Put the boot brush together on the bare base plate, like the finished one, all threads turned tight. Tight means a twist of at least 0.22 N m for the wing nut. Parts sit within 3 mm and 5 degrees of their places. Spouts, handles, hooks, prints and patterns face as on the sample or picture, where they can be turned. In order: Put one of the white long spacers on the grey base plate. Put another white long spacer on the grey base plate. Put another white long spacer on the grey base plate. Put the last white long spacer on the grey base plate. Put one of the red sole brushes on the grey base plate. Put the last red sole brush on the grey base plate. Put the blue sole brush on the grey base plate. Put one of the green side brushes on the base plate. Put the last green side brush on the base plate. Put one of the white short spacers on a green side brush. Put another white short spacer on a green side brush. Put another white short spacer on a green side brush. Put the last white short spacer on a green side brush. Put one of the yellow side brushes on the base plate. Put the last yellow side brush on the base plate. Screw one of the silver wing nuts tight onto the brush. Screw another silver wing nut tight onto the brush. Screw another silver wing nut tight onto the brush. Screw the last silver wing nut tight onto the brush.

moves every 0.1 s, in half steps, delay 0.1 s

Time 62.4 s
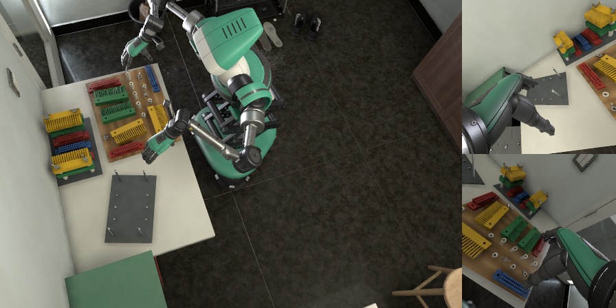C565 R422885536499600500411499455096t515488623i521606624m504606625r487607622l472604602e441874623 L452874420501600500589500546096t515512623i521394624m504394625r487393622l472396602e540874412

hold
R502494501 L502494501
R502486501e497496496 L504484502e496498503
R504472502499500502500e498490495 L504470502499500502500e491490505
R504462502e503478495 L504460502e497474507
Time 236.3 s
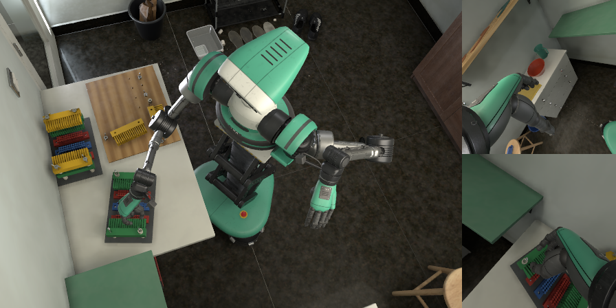C565 R431889356521595478413508451017t515524624i515569625m506543574r490540566l479539560e455881455 L587822346500600500520500598096t515512623i521394624m504394625r487393622l472396602e655822402

R474522561488494479500e521538550
R468524573485496480500e524540558
R461522588484498482500e529540565
R454522602484498483500e533538571
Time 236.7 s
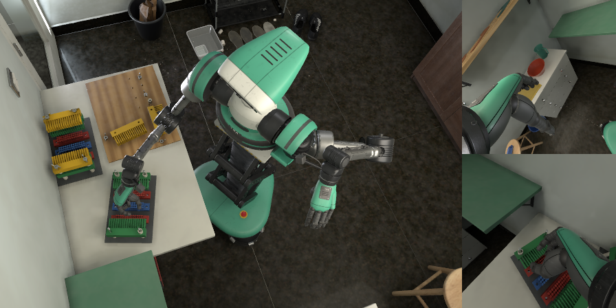C565 R426893369535589471417516447017t515524624i515569625m506543574r490540566l479539560e460889467 L587822346500600500520500598096t515512623i521394624m504394625r487393622l472396602e655822402

R449518618483500490500e537534577
R445516631482504496500e540530585
R444512646484506501500e542526588
R446508658488506507500e545518592
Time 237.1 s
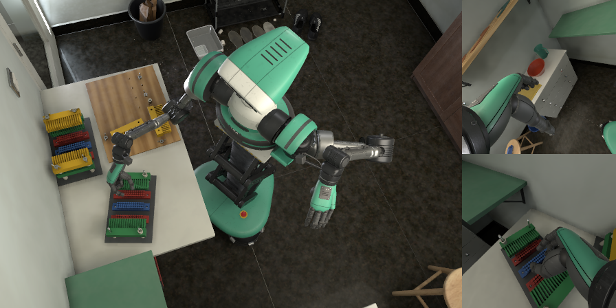C565 R416896393540582459417513446017t515524624i515569625m506543574r490540566l479539560e469895484 L587822346500600500520500598096t515512623i521394624m504394625r487393622l472396602e655822402

R452504668491508514500e550510592
R458500675498510519500e552504591
R466502681504514520500e556498588
R473506684511516519500e559492581
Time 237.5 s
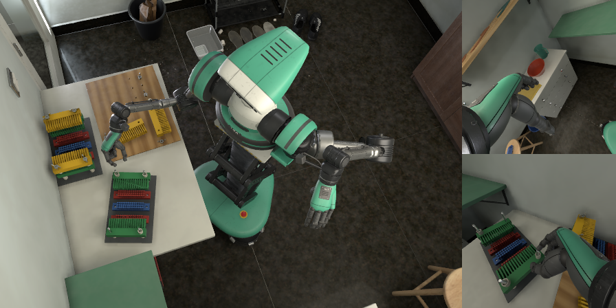C565 R406897428528584453413501450017t515524624i515569625m506543574r490540566l479539560e480897503 L587822346500600500520500598096t515512623i521394624m504394625r487393622l472396602e655823402

R482508688519516516500e560486575
R492510691524518514500
R504508690528520511500
R514502681529520509500
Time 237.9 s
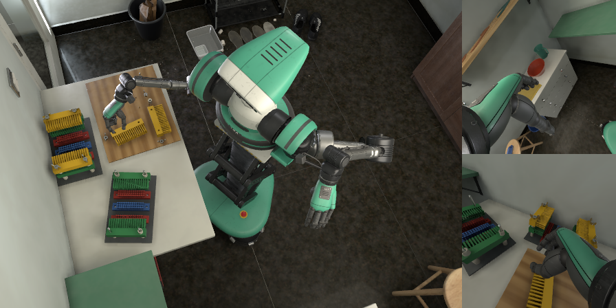C565 R403899466513592462408497461017t515524624i515569625m506543574r490540566l479539560e493893517 L587822346500600500520500598096t515512623i521394624m504394625r487393622l472396602e655822402

R522494669530518507500
R526488656531516506500
R527482639529514505500e546468544
R530478620527510504500
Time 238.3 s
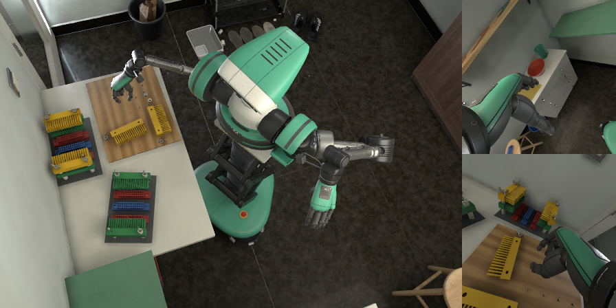C565 R407897501503598481404498472017t515524624i515569625m506543574r490540566l479539560e505888526 L587822346500600500520500598096t515512623i521394624m504394625r487393622l472396602e655823402

R528476600525508503500
R525476578522508501500
R519480558515506501500
R513486539511504501500
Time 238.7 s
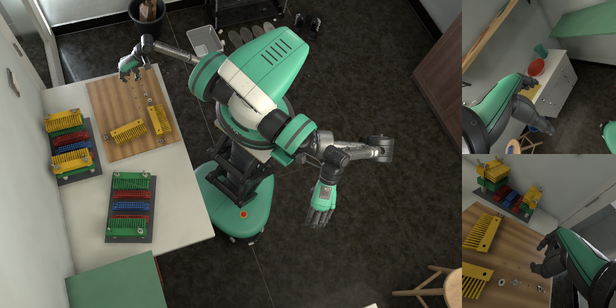C565 R413893521500600496402499478017t515524624i515569625m506543574r490540566l479539560e510883530 L587822346500600500520500598096t515512623i521394624m504394625r487393622l472396602e655823402

R506494520e509488509
hold
hold
hold
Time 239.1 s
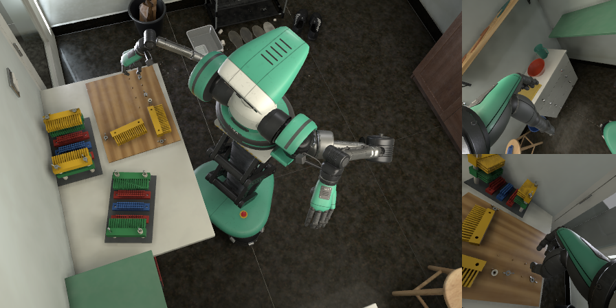C565 R414891525500600500402500479017t515524624i515569625m506543574r490540566l479539560e512882531 L587822346500600500520500598096t515512623i521394624m504394625r487393622l472396602e655822402

hold
R500498500
R500500500
R505512498498500499500
R514528493496500500500
R526552488491500500500
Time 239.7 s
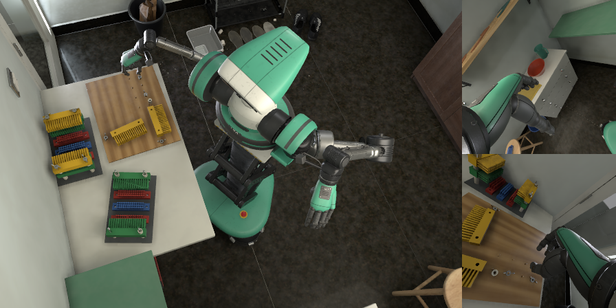C565 R415893524500600499402500479017t515524624i515569625m506543574r490540566l479539560e514883530 L587822346500600500520500598096t515512623i521394624m504394625r487393622l472396602e655822402

R534570483487500499500
R541586479484500497500
R544594477482498496500e561508456
R542594478484498497500e562486481
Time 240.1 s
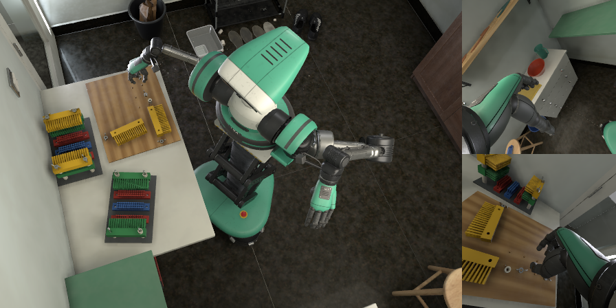C565 R422908520501599489402499479017t515524624i515569625m506543574r490540566l479539560e525886521 L587822346500600500520500598096t515512623i521394624m504394625r487393622l472396602e655822402

R538586480486500498500e559462510
R528568487489500499500e541460521
R516552494e521470521
R505530498498500499500e506484516
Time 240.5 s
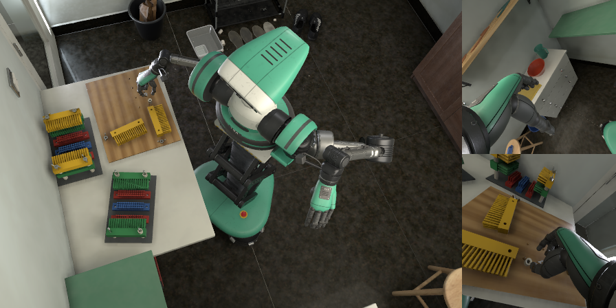C565 R428924516503598480402499478017t515524624i515569625m506543574r490540566l479539560e534879523 L587822346500600500520500598096t515512623i521394624m504394625r487393622l472396602e655822402

hold
hold
hold
hold
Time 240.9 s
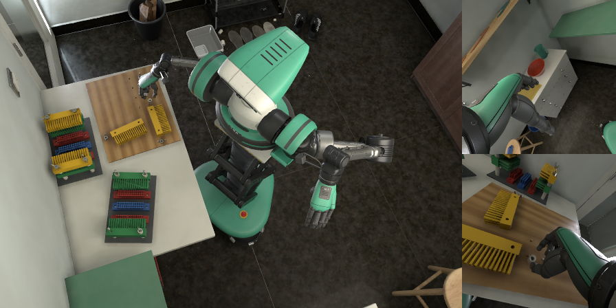C565 R429927516504598480402499478017t515524624i515569625m506543574r490540566l479539560e534878524 L587822346500600500520500598096t515512623i521394624m504394625r487393622l472396602e655823402

hold
R500512500e500496504
R501524498e500492509
R501530498e499486515
R500530500e497482521
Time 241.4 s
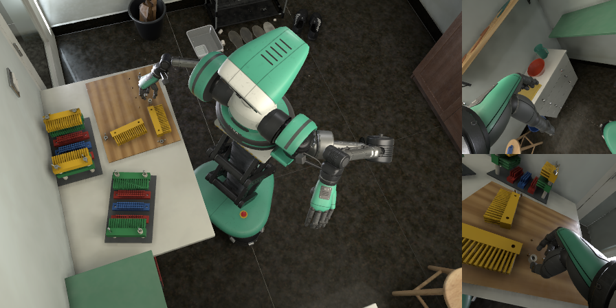C565 R429930516503598480402499478017t515524624i515569625m506543574r490540566l479539560e534877526 L587822346500600500520500598096t515512623i521394624m504394625r487393622l472396602e655823402

R499526502
R499520502
R498510499
hold
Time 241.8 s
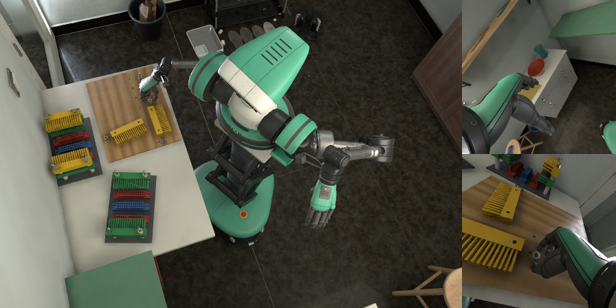C565 R428935516504598480402499478017t515524624i515569625m506543574r490540566l479539560e533876527 L587822346500600500520500598096t515512623i521394624m504394625r487393622l472396602e655822402

hold
hold
Rt500505500i500495500
hold
Rt500505500i500495500
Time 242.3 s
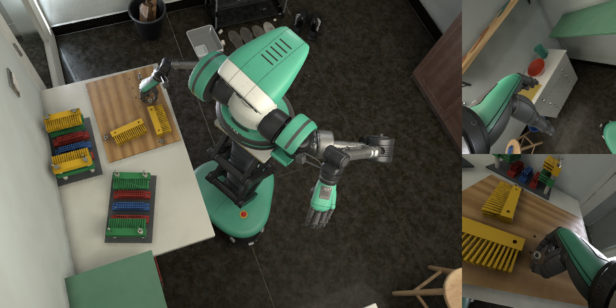C565 R428935516503598480402499478014t515526625i515567625m506543574r490540566l479539560e533876527 L587822346500600500520500598096t515512623i521394624m504394625r487393622l472396602e655822402

Rt500505500i500495500
Rt500504500i500495500
Rt500505500i501495500
Rt500501500i500498500
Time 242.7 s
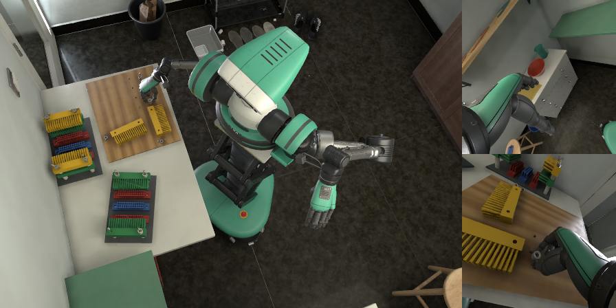C565 R428935516503598480402499478006t515531625i515562626m506543574r490540566l479539560e533876527 L587822346500600500520500598096t515512623i521394624m504394625r487393622l472396602e655822402

Rt501505498i501495498r500500499l500500499
Rt501509497i501490497m500500497r500500497l500500498
Rt501512496i502489496l501500497
R500490500m500500497r500500497
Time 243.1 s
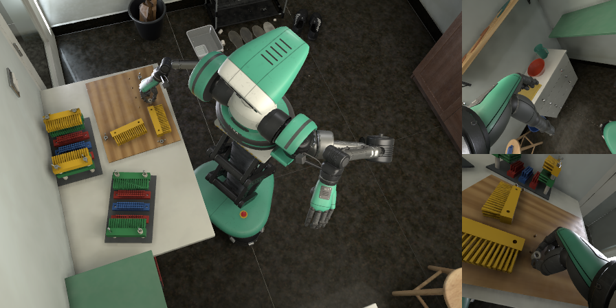C565 R428935516503598480402499478005t515532624i515560625m506543572r490540564l479539558e533876527 L587822346500600500520500598096t515512623i521394624m504394625r487393622l472396602e655822402

R500472500i502489497m500500497r500500497l501501497
R494460493499498502500m500500497
R485458480m500500497r500500497l500500498
R470464460500498500500i501488496m500500497r500500497l500500498
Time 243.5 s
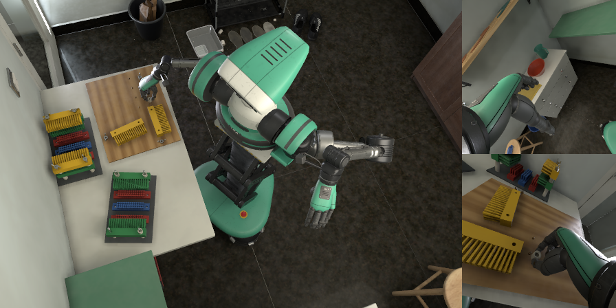C565 R428930515503598480403498477004t515533624i516561626m507544569r491540561l480540555e533875529 L587822346500600500520500598096t515512623i521394624m504394625r487393622l472396602e655822402

R454470438500496500500
R442474422498496499500m500500497r499501498l500501498
R434476414500496500500
R433474411500496500500e416524509
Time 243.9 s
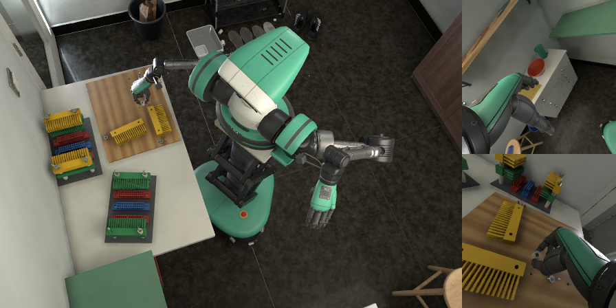C565 R418923502504598479403499475004t515533624i515560626m507544565r490541558l479540553e521880530 L587822346500600500520500598096t515512623i521394624m504394625r487393622l472396602e655822402

R436472410500496500500i502489496m500501498r500501499l500501499e410520508
R439472409500496500500
R443474405500496500500
R449472403500496500500r500501499l500501499
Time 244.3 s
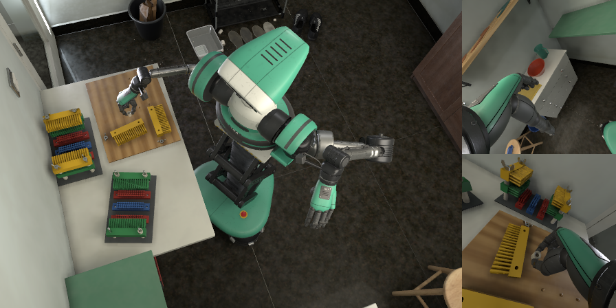C565 R405918484505598480404499473005t515533624i516560625m507545563r490542557l478541552e502884530 L587822346500600500520500598096t515512623i521394624m504394625r487393622l472396602e655823402

R455470399500494500500
R463470396499494502500
R472470396499496502500
R480470393499496502500
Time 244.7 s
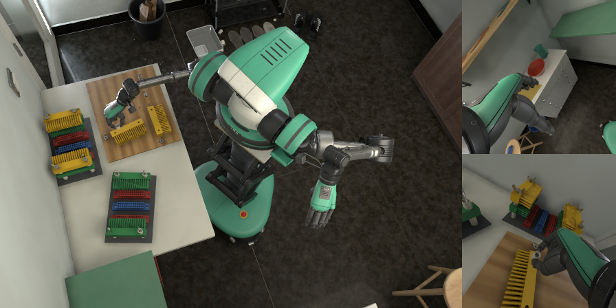C565 R397912463505598480405499469005t515533624i516560625m507545563r490542556l478542551e485887524 L587822346500600500520500598096t515512623i521394624m504394625r487393622l472396602e655823402

R488470390500494500500
R495470389500494500500
R503470391
R507470391497496501500
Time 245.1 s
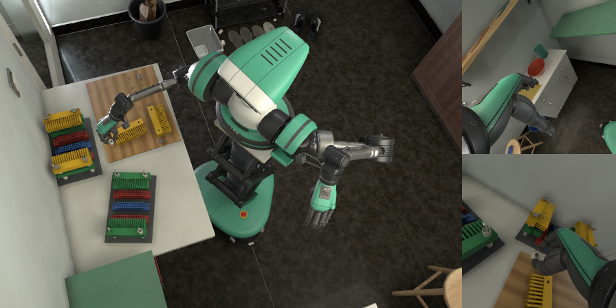C565 R394906441506598481406499466005t515533624i516560625m507545563r490542556l478542551e470888514 L587822346500600500520500598096t515512623i521394624m504394625r487393622l472396602e655823402

R512470391497494501500
R512470391500494500500
R514472391500496500500
R514472390498496499500
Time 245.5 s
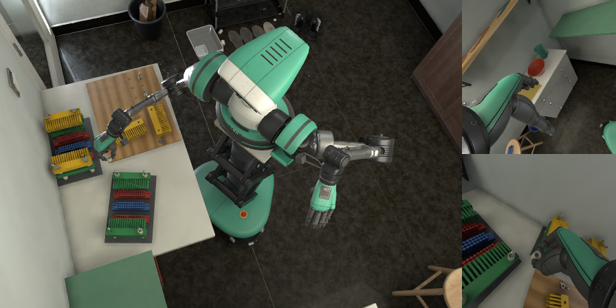C565 R396900419506598481407499463005t515533624i516560625m507545563r490542556l478542551e459888500 L587822346500600500520500598096t515512623i521394624m504394625r487393622l472396602e655823402

R514472390498494499500
R512470391499494502500
R514470391499494502500
R514470390
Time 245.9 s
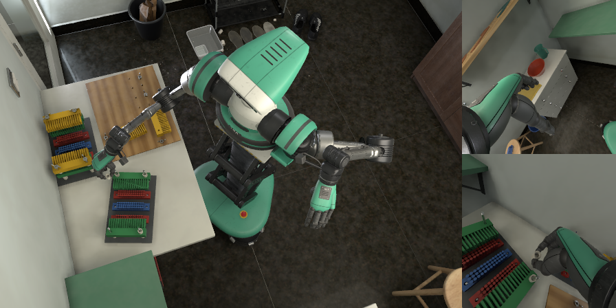C565 R399894396507598481408498460005t515533624i516560625m507545563r490542556l478542551e453886481 L587822346500600500520500598096t515512623i521394624m504394625r487393622l472396602e655823402

R514472391498496499500
R512472391500494500500
R512472391
R513472393497496501500
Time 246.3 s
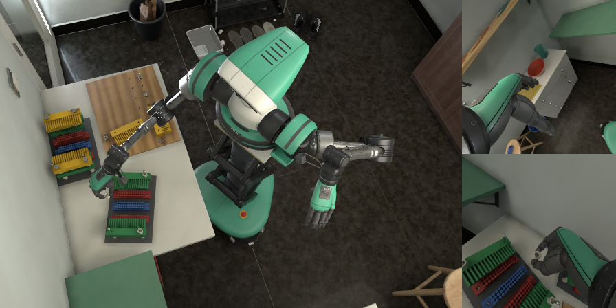C565 R401888374508598481410499457005t515533624i516560625m507545563r490542556l478542551e451879461 L587822346500600500520500598096t515512623i521394624m504394625r487393622l472396602e655823402

R514474400497496501500
R511484415497496501500e500458438
R508504435e499466460
R503532461500498500500e504488482
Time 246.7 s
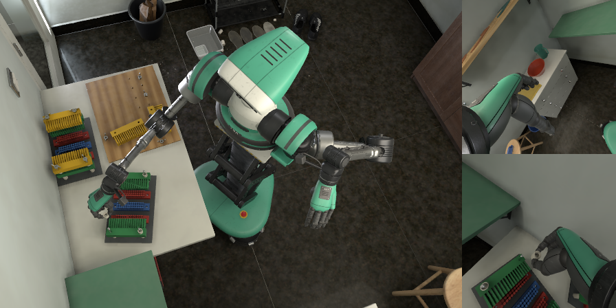C565 R403884354508598481411498455005t515533624i516560625m507545563r490542556l478542551e451871447 L587822346500600500520500598096t515512623i521394624m504394625r487393622l472396602e655822402

R501558483e507508499
R498568495e505518513
R497558501e504516515
R499538502e504512511
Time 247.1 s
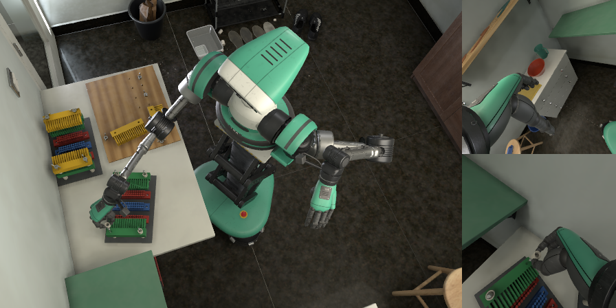C565 R403895350508598481411499454005t515533624i516560625m507545563r490542556l478542551e452872448 L587822346500600500520500598096t515512623i521394624m504394625r487393622l472396602e655823402

R502516501t502511497r500501500
hold
hold
hold
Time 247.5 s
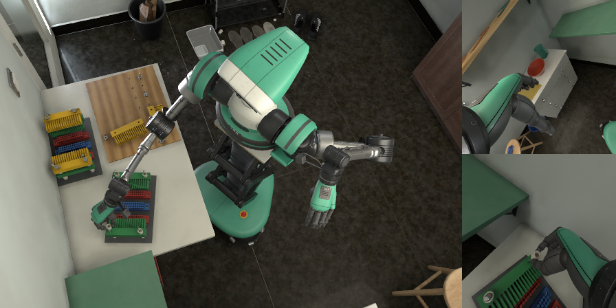C565 R403899350508598481411499454005t516533624i516560625m507545563r490543556l478542551e452873448 L587822346500600500520500598096t515512623i521394624m504394625r487393622l472396602e655823402

R494506499
R489510499498502499500
R491514500
R496514500
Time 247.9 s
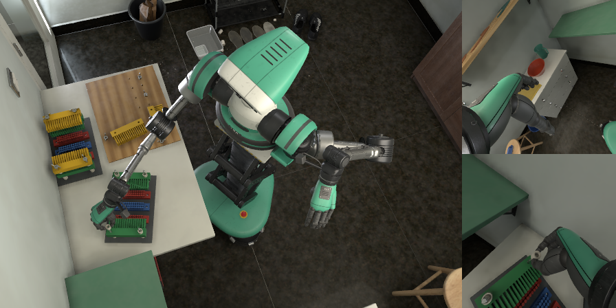C565 R402900350509598480411499455005t516532624i516560625m507545563r490543556l478542551e452873448 L587822346500600500520500598096t515512623i521394624m504394625r487393622l472396602e655823402

R498514499
R500516500
R500520500
R500526500
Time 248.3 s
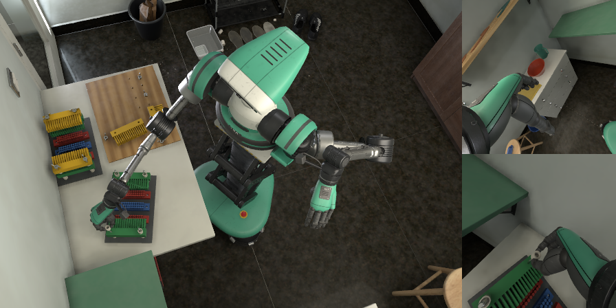C565 R402903350509598480411499455005t516532624i516560625m507545563r490543556l478542551e453874448 L587822346500600500520500598096t515512623i521394624m504394625r487393622l472396602e655823402

R500538500
R499550502
R499546502
R500532500
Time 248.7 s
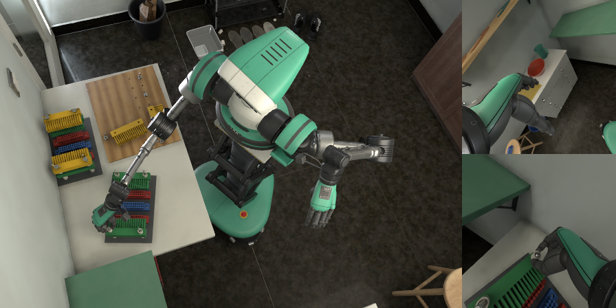C565 R401912350509598480411499455005t516532624i516560625m507545563r490543556l478542551e454876449 L587822346500600500520500598096t515512623i521394624m504394625r487393622l472396602e655823402

R500522500
R500518500
R500510500
hold
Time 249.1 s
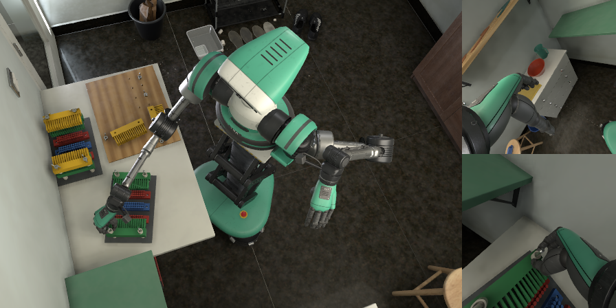C565 R401916350509598480411499455005t516532624i516560625m507545563r490543556l478542551e455876448 L587822346500600500520500598096t515512623i521394624m504394625r487393622l472396602e655823402

hold
Rt501506499i501495499
Rt500499500i500499500
Ri500501500
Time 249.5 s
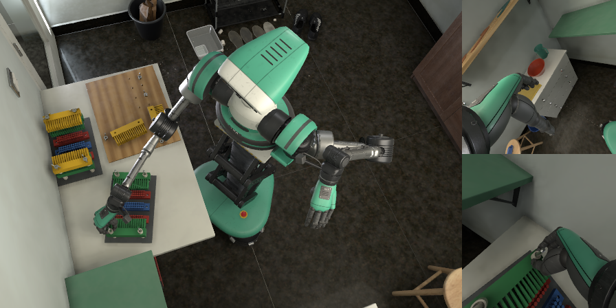C565 R401916350508598480411499455006t516532624i516561625m507545563r490543556l478542551e455876448 L587822346500600500520500598096t515512623i521394624m504394625r487393622l472396602e655823402

Rt500499500i500501500
Rt500499500i500502500
Rt500497500i499503500
Rt500494500i500507500m500499504r500498503l500499503
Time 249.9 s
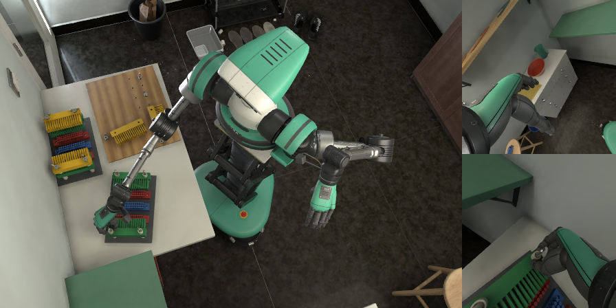C565 R401916350508598480411499455009t516529624i516563626m507545563r490543556l478542551e455876449 L587822346500600500520500598096t515512623i521394624m504394625r487393622l472396602e655823402

Ri500506500r500497504
Ri500504500m500498505r500498507l501498506
Rt499499500m500500506l500499503
Rm499500506r500500504l500500503
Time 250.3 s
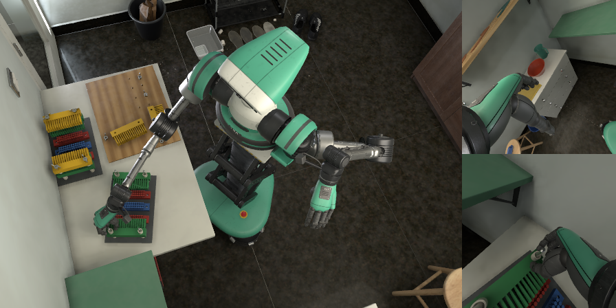C565 R401916350508598480411499455016t516525624i516569626m507543569r490540563l478540556e455876448 L587822346500600500520500598096t515512623i521394624m504394625r487393622l472396602e655823402

Rm500500502l500500502
R500496500m500500502r500500502
R500488500m500500502l501499502
R500482500
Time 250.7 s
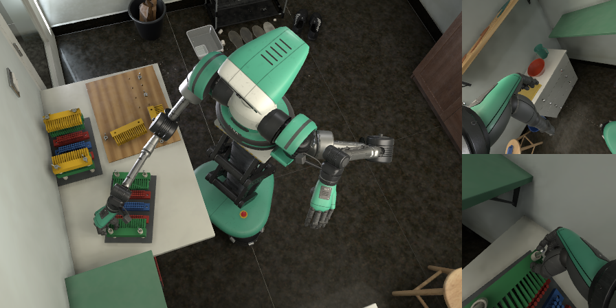C565 R401916350508598480411499455017t515524625i515569626m507543573r490540565l478540558e455876448 L587822346500600500520500598096t515512623i521394624m504394625r487393622l472396602e655823402

R500480500
R500486500
hold
hold
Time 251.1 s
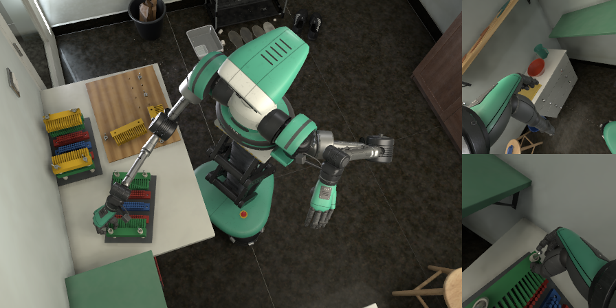C565 R401913350508598480411499455017t515524625i515569626m506543574r490540566l479539559e454876448 L587822346500600500520500598096t515512623i521394624m504394625r487393622l472396602e655823402

hold
Rt500499500i500502500m500501501
Rt500491502i500511502m499501510r500499505l500499502
Rt500479501i500523501m498514534r499501525l501498515
Rt500470499i504528499m497544547r497526550l499510538
Rt500473497i504522497m499558537r496555549l494542546
